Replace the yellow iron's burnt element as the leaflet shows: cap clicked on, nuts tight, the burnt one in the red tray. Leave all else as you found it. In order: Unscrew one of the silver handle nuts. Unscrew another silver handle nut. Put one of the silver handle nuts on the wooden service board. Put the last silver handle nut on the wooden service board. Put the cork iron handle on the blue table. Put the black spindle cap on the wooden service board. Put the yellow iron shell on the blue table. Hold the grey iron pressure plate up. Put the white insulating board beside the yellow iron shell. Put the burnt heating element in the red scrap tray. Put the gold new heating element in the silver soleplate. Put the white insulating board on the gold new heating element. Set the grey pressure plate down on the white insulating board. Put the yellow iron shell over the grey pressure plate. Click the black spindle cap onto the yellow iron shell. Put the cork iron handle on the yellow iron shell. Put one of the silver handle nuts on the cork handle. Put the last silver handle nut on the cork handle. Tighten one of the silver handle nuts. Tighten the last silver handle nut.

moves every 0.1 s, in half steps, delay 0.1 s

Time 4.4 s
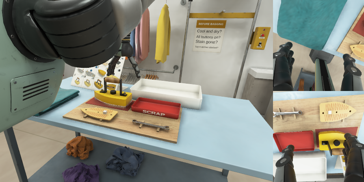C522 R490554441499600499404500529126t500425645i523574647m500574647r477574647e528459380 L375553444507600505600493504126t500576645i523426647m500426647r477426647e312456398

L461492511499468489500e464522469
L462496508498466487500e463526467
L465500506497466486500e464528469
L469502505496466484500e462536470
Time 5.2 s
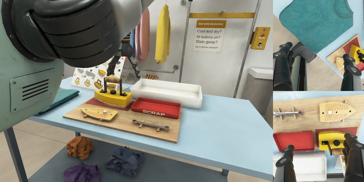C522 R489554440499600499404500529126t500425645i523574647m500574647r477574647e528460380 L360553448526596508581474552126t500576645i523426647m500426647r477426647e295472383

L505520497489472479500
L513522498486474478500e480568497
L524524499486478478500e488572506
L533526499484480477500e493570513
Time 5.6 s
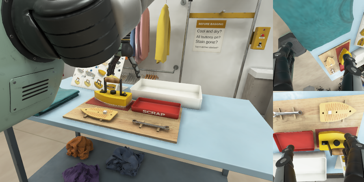C522 R490554440499600499404500529126t500425645i523574647m500574647r477574647e528460380 L361558448540591507563467570126t500576645i523426647m500426647r477426647e290484380

L544526498482482478500e499572521
L553522498481486480500e506570529
L563520497481490480500e512572537
Re497498504 L568518497482492482500e519564542
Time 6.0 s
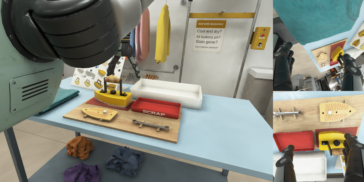C522 R489554440500600499404500529126t500425645i523574647m500574647r477574647e528460380 L370563448554584502547467582126t500576645i523426647m500426647r477426647e290499384

L574512496482496487500e525554545
L580508495481498489500e532546555
L584506493482500491500e538538562
L581502492483504493500e542528561
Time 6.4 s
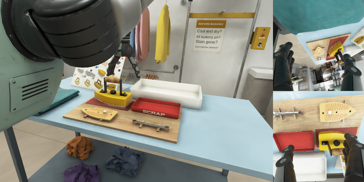C522 R489554440500600499404500529126t500425645i523574647m500574647r477574647e528459380 L384567448563578494541474587126t500576645i523426647m500426647r477426647e295510394

L579500492485506496500e547522561
L578498490485506501500e551508566
L572496488488506506500e553498561
L566492489491506509500e554488558
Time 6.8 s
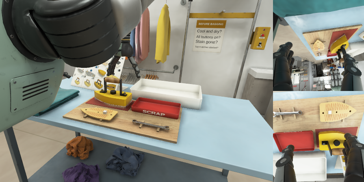C522 R490554440500600499404500529126t500425645i523574647m500574647r477574647e528459379 L403568447565573481543485589126t500576645i523426647m500426647r477426647e304514407

L562494489492506511500e557478559
L555494493494506514500e558470553
L546492494496506518500e561462550
L538492496498504519500e557454547
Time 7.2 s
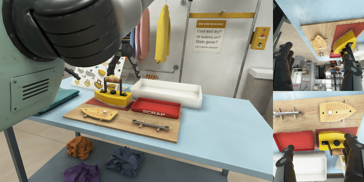C522 R490554440500600499404500529126t500425645i523574647m500574647r477574647e528459380 L415567446559576473548493588126t500576645i523426647m500426647r477426647e315510419

L530492498501502520500e553450538
L521490503502500521500e552446532
L514490506505500524500e555444528
L510488511507498523500e554442522
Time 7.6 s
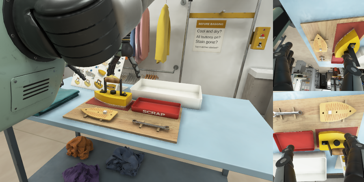C522 R490554440500600499404500529126t500425645i523574647m500574647r477574647e528459380 L423565446545584471550503586126t500576645i523426647m500426647r477426647e326499427

L504486516507496523500e551438517
L498486519509496522500e550436510
L492484520511494521500e545438504
L488482522511492521500e541444502
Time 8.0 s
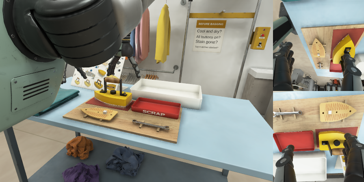C522 R490554440500600499404500529126t500425645i523574647m500574647r477574647e528459380 L424563449532591475548507588126t500576645i523426647m500426647r477426647e336486431

L486480525511492521500e540448500
L484478526512492519500e538448496
L483476524514492518500e532450493
L482476522513492516500e529456492
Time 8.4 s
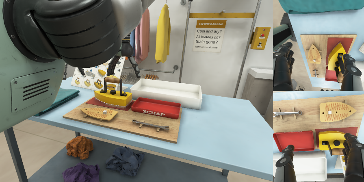C522 R490554440499600499404500529126t500425645i523574647m500574647r477574647e528459379 L420559456517597485541507591126t500576645i523426647m500426647r477426647e344474430

L482478522512492514500e529460490
L481478521509490513500e527464491
L482478518508492512500e523470493
L486480516509494509500e519476493
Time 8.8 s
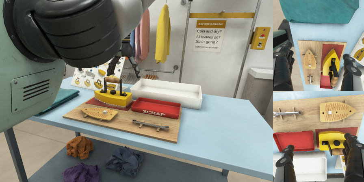C522 R490554440499600499404500529126t500425645i523574647m500574647r477574647e528459379 L416555461507600494534504594126t500576645i523426647m500426647r477426647e348465428

L488484513508494507500e519478493
L489486510505496506500
L492488506504496504500
L496494502
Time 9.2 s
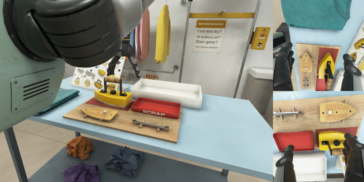C522 R490554440499600499404500529126t500425645i523574647m500574647r477574647e528459380 L413551465501600499530501595126t500576645i523426647m500426647r477426647e351460426

L499496498501500502500
hold
L499498498
hold
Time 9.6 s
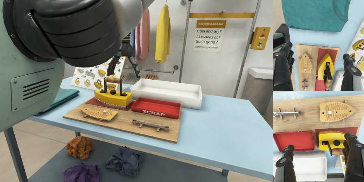C522 R490554440499600499404500529126t500425645i523574647m500574647r477574647e528459380 L412551465500600500530500596126t500576645i523426647m500426647r477426647e351459426

hold
L501498497
hold
L502496495
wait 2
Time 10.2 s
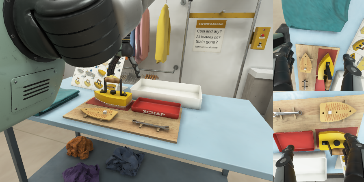C522 R490554440499600499404500529126t500425645i523574647m500574647r477574647e528459380 L412550465500600500530500596126t500576645i523426647m500426647r477426647e351459426

hold
Li500499500r500499500
Li500494497r500494497
Li500484492r500484492
Li500480489r500480489
hold
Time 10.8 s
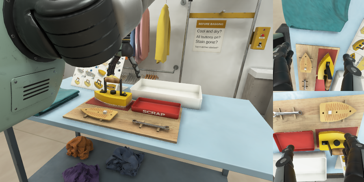C522 R490554440499600499404500529126t500425645i523574647m500574647r477574647e528459380 L412550465500600500530500596126t500576645i523417642m500426647r477417642e351459426

Li500487491r500487491
Li500490492r500490492
hold
hold
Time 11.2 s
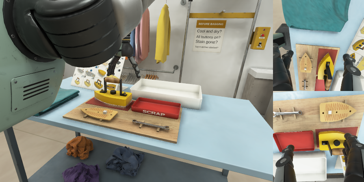C522 R490554440499600499404500529126t500425645i523574647m500574647r477574647e528459380 L412550465500600500530500596126t500576645i523400632m500426647r477400632e351459426

Ri500501500r500501500
Ri500507497r500507497
Ri500516492r500516492
Ri500519489r500519489
Ri500514492r500514492
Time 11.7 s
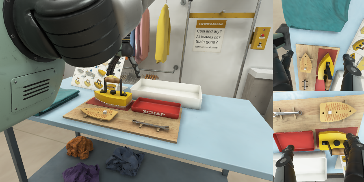C522 R490554440499600499404500529126t500425645i523580644m500574647r477580644e528459380 L412550465500600500530500596126t500576645i523398629m500426647r477398629e351459426

Ri500515489r500515489
hold
Ri500508493r500508493
hold
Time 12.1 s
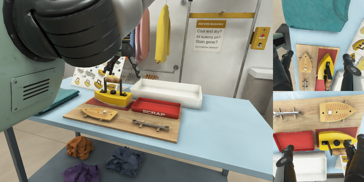C522 R490554440499600499404500529126t500424645i523598633m500574647r477598633e528459380 L412550465500600500530500596126t500576645i523398629m500426647r477398629e351459426

R499500498500496500500t500503500i500502498m500498500r500502498 L505500497t500498500m500503500
R502502504500482500500t500506500m500494500 L522506500t500494500m500506500
R504504507500468500500t500509500m500491500 L546514502t500491500m500509500
R505506509500462500500t500510500m500490500 L570522505t500489500m500510500
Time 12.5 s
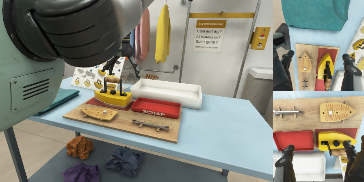C522 R490554441499600499403500524126t500427645i523602629m500571647r477602629e528459380 L414551465500600500529500596126t500573645i523398629m500429647r477398629e353459427

R505506511500462500500t500510500m500490500 L584528507t500490500m500510500e587514517
R505504511502462499500t500509500m500489500 L589530507502500499500t500492500m500511500
R505504509502462499500t500507499m500489499 L586526506t500494500m500511500
R504504507500462500500t500506499m500489499 L574522505t500494500m500511500
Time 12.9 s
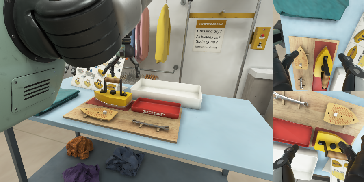C522 R491555444500600499400500495103t500438646i523602629m500559647r477602629e525459381 L431557467500600499530501596103t500562646i523398629m500441647r477398629e369462430

R502504508500462500500t500506500m500489500 L558518504t500494499m500511500
R502504508500462500500t500507500m500489500 L542512503t500493499m500511500
R503504510500462500500t500508500m500489500 L528508502t500492499m500511500
R503504510502464499500t500509500m500488500 Lt500492500m500512500
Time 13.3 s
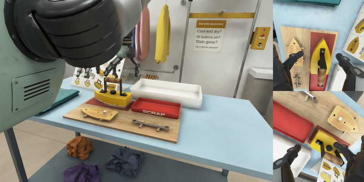C522 R491557446500600499404500470086t500444645i523602629m500547646r477602629e523458382 L444561469500600500530500596086t500556645i523398629m500453647r477398629e383467431

R502504508502462499500t500509500m500488500e495512512 L501500497t500491500m500512500
R502504508500462500500t500509500m500488500 Lt500491500m500512500
R503506510500464500500t500509500m500488500 Lt500491500m500512500
R503506510500462500500t500509500m500489500e496516513 Lt500491500m500511500
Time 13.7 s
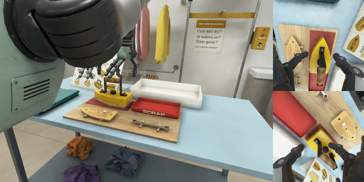C522 R492558448500600500419500442061t500454645i523602629m500532647r477602629e522459383 L446562469500600500530500596061t500546645i523398629m500468647r477398629e384467431

R503504510500462500500t500509500m500495500e497518513 Lt500491500m500506500
R505506509500462500500t500510500m500496500 Lt500489500m500505500
R505504509502464499500t500511500 Lt500488500m500502500
R502504508502462499500t500512499m500498500e495514512 Lt500488500
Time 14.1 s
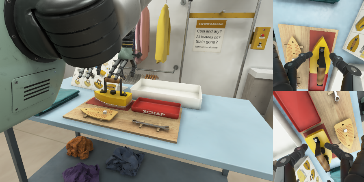C522 R493560451500600499438499421042t500463645i523602629m500523647r477602629e521461385 L446562469500600500530500596042t500537645i523398629m500477647r477398629e384467431

R502504508500462500500t500502499m500498499e496516513 Lt500497499m500502499
R503506510500464500500t500504499i500500501m500492498r500500501e490510512 L499498498t500497499i500502502m500507498r500502502
R502504508500468500500t500502500i500501500m500499500r500501500e492510511 Lt500498500i500500499m500501500r500500499
R501502502500482500500t500504500m500501501e496512509 Lt500495500m500499500
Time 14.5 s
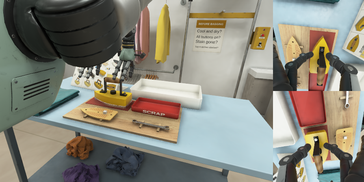C522 R494561454500600500463500407031t500471645i523603629m500520646r477603629e521463386 L446562469500600500530500596030t500529645i523398629m500480646r477398629e384467431

Rt500504500
Rt500502500 Lt500499500i500498498m500499500r500498498
R499496498502500499500t500503499i500499501m500495498r500499501 Lt500497499i500498498m500506498r500498498
Rt500501500m500501500 Lt500498500i500496497m500499500r500496497
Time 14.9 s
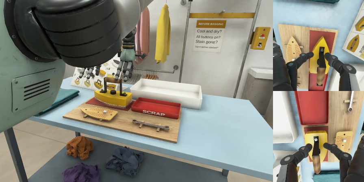C522 R494561454500600500471500404028t500475645i523603629m500520647r477603629e521464387 L446562469500600500530500596027t500525645i523401632m500480646r477401632e384467431

Rm500498500 Lm500503499
Rt500504499i500498501m500495498r500498501 Lm500496501
Rt500508498i500495504m500488496r500495504
R498498496t500501501i500501499m500503501r500501499
